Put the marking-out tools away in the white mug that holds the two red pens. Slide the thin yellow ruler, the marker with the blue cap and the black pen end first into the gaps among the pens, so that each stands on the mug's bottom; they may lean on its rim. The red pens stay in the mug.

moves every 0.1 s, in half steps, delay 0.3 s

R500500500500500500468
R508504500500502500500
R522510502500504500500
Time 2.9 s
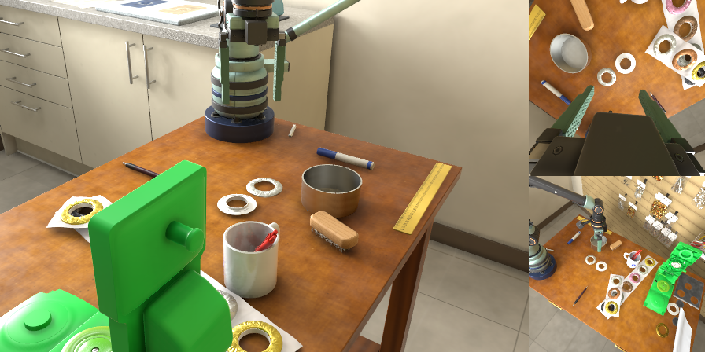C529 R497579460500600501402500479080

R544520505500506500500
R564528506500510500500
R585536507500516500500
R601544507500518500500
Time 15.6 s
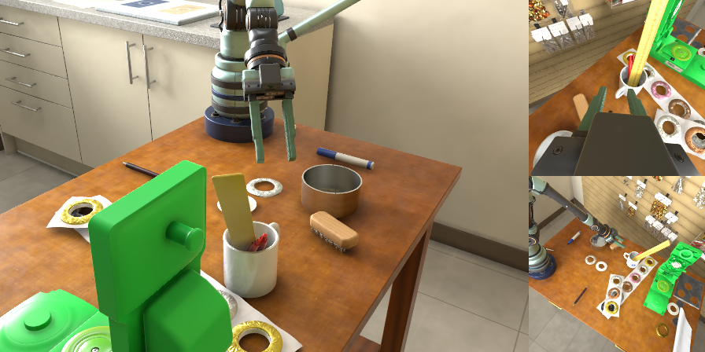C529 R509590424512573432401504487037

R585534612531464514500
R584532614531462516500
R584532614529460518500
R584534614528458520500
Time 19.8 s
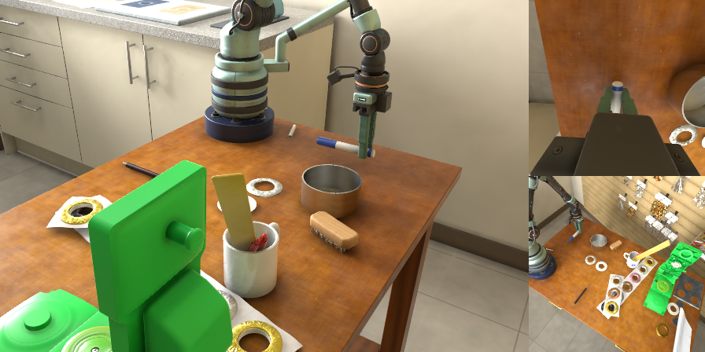C529 R556616490506600495441500419016

R439430381468536473500
R434436376465536475500
R431440373461536476500
R428444370458534477500
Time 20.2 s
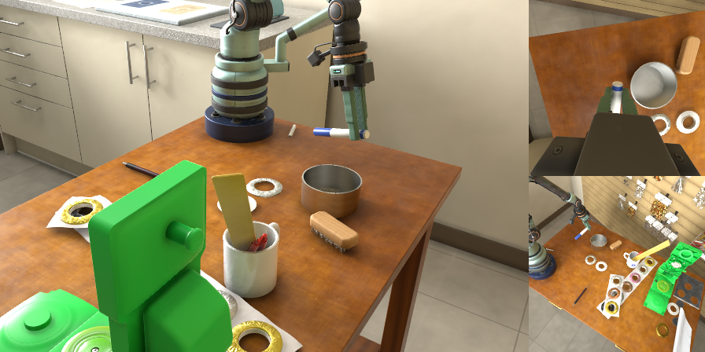C529 R549601473520595476425499434016

R425448372456532479500
R423450371455530480500
R421454371453528482500
R419458370453528484500
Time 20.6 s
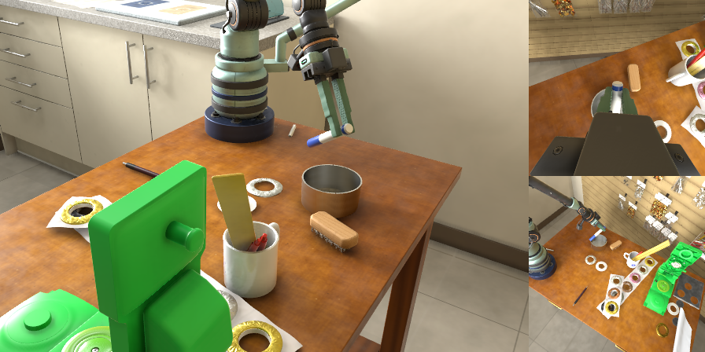C529 R534588444526577442409499457016

R419462372452526486500
R421466373451522490500
R423474379453520490500
R432488392459516492500
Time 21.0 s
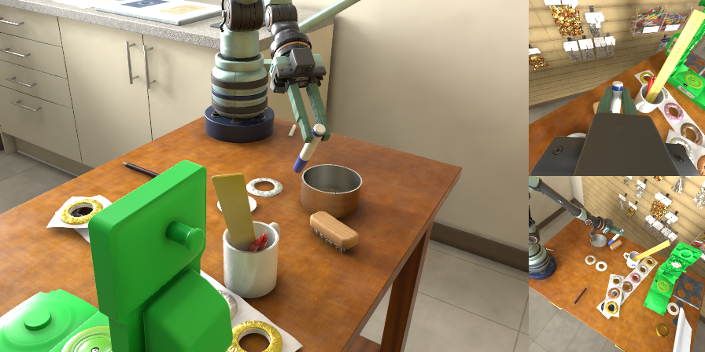C529 R519579418520550416403499476016

R450502413466512496500
R468512438478508497500
R482516465490504499500
R494512484
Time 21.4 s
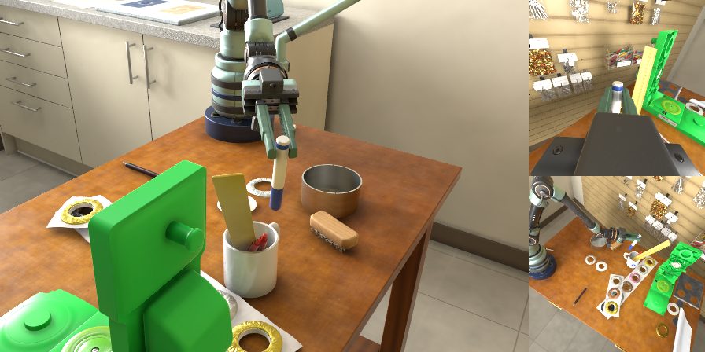C529 R506576395512522403401500488016

hold
hold
R502506500
R504514501
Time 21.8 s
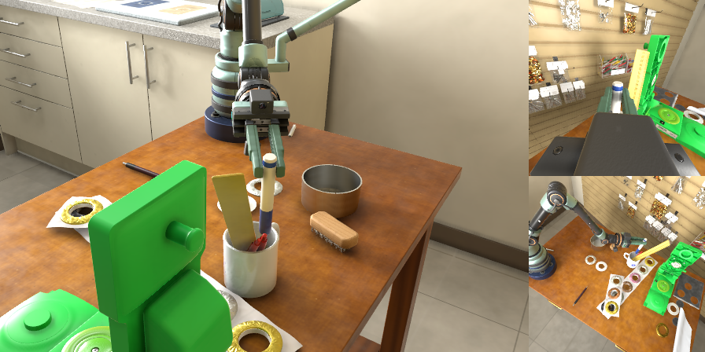C529 R504578391510518402401499490016

R505524503500500498500
R505534503
R505542505500500500500
R504546507
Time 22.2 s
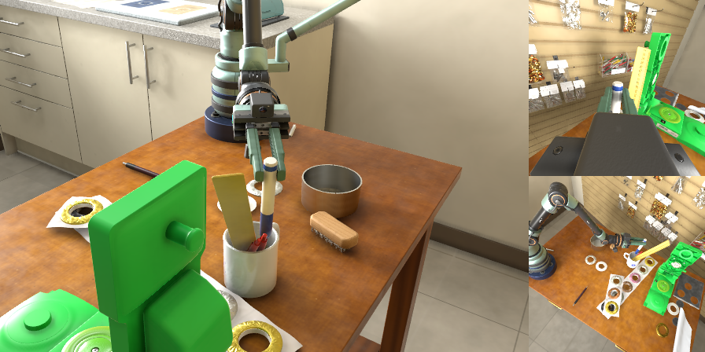C529 R505580391510518402401500489016

R502550509500500500500
R500550508
R500546508
R500542506
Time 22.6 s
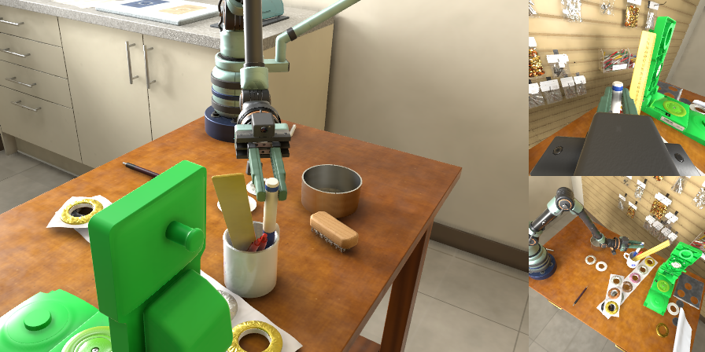C529 R505590393511518402401500489016

R501534504
R501524504
R501514502
hold
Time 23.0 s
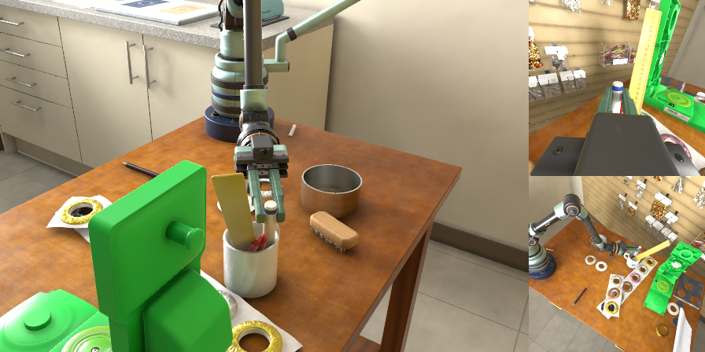C529 R505599394511518402401500489016

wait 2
R502502500500500500500
R502506500
R501510502
R500500500
hold
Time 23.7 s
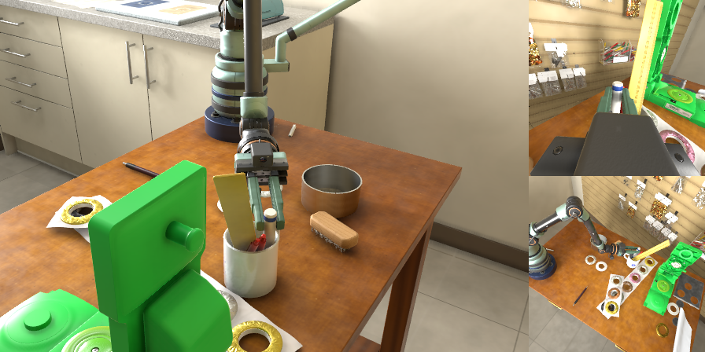C529 R505601394511518402401500489016

hold
hold
hold
hold
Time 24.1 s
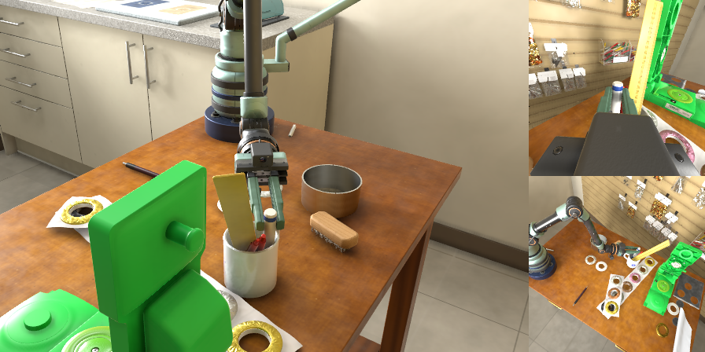C529 R505601394511518402401500489016

R502500500500500500514
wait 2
R500500500
R500498502
R498494516
R496488532
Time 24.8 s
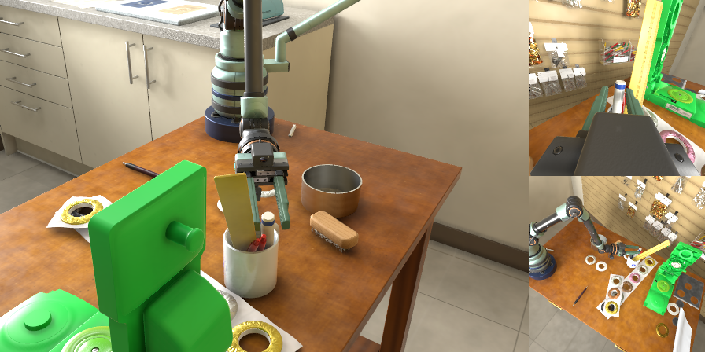C529 R505601394511518402401500489030

R490478557504502499500
R479470575511504497500
R456474586526512488500
R430484588539522477500
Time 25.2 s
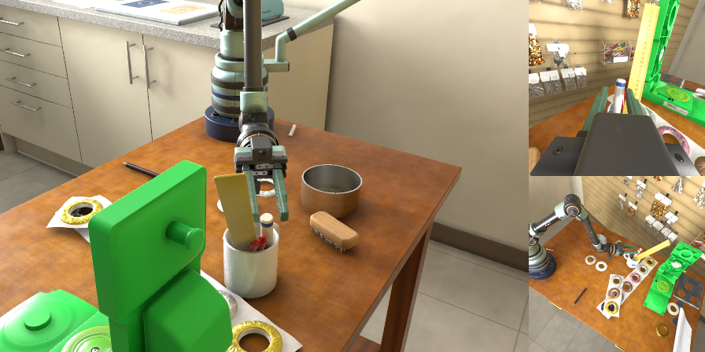C529 R504598401511519402401500489030

R413496581541530469500
R407506573539536467500
R406512569539540467500
R409514568537542466500
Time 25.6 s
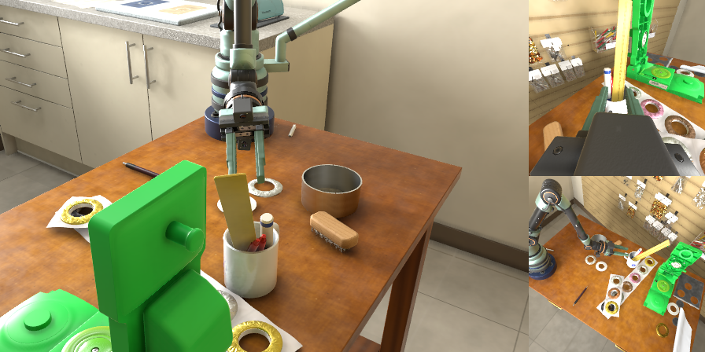C529 R494594417504537407401513501030

R413516567534546465500
R417516568531548467500
R421516569529548468500
R425516570529550468500
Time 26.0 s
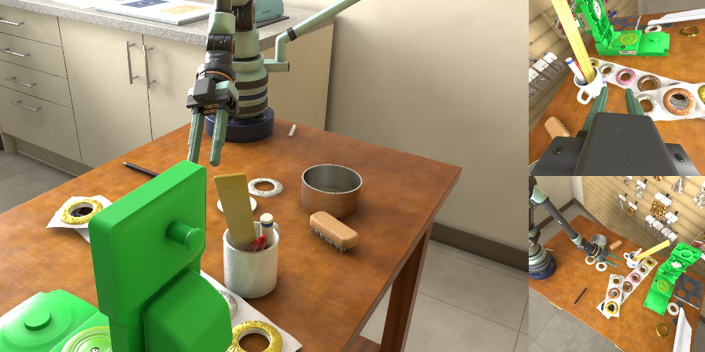C529 R474597433490564423414533538030

R428518573529552468500
R432518572526552470500
R438520573526554471500
R442520576525554473500
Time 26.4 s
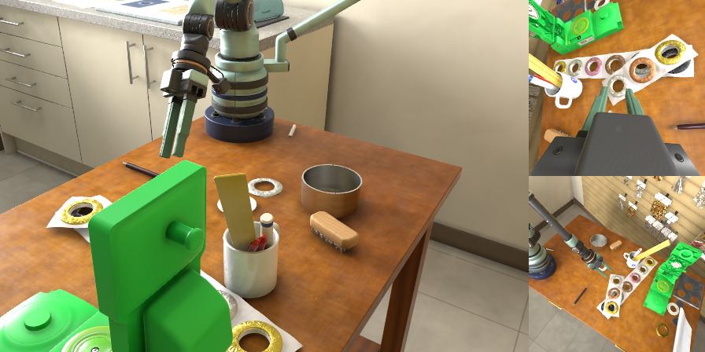C529 R460600447483581443442539572030

R444520575523554473500
R448522575523556475500
R452526575523556475500
R454530575522556477500
